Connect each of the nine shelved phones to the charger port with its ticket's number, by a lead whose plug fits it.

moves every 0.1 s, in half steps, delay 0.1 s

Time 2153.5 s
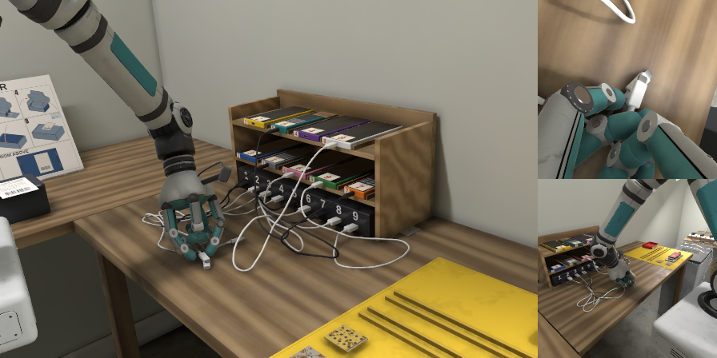C520 R460611467519584450402511481016t500483647i479507591m509513647r515501615l510491617e405483444

Rt500505499m499498500
Rt500507498m499498500
Rt500507497m498498500
Rt500508496
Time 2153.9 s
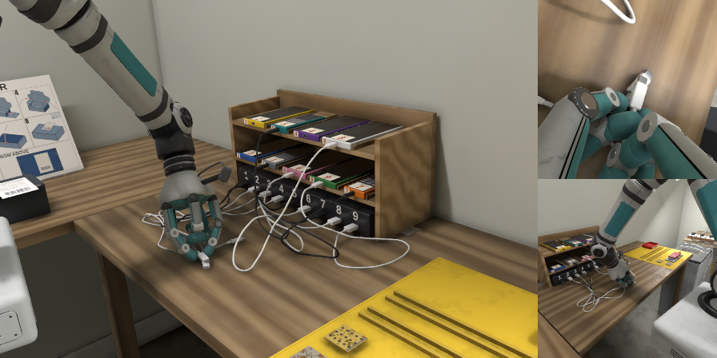C520 R460611467519584450402511481011t500489646i479507591m508511647r515501615l510491617e405483444

Rt500508496
Rt500508496m499498500
Rt500508496m499498500
Rl502504496
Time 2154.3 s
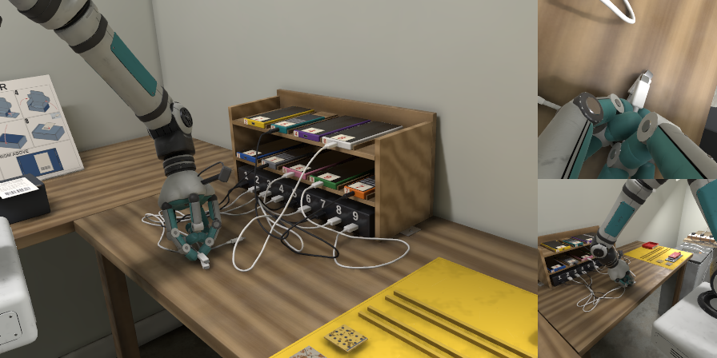C520 R460611467519584450402511481007t500494644i479507591m507511647r515502615l510491616e405483444

Rt500508496m499496499
Rt500507496m500497500l502504496
Rm498495497
Rt500505497r499496496
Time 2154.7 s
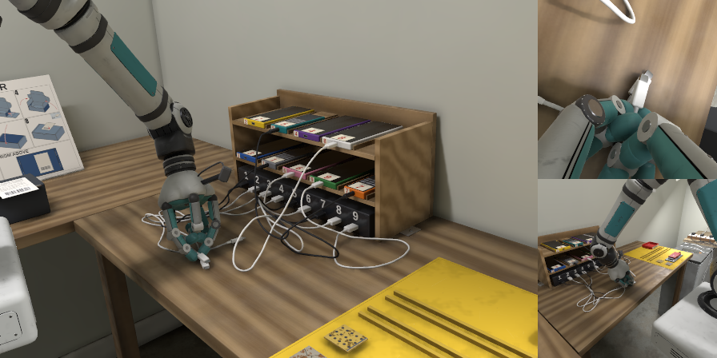C520 R460611467519584450402511481006t500495644i479507591m507511648r515502615l509492617e405483444

Rm498495497
Rt500504497l502504496
Rt500503498
Rt500502498
